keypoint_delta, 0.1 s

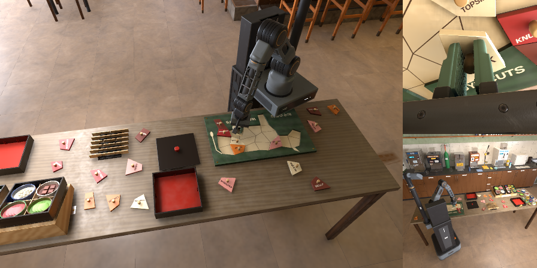R 200 1085 931, 1 100 0, -98 1 20, 12. Base. Camera 1148, 0 77 64, 100 0 0

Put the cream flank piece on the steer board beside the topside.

R490521510488500502512500498 B500500500
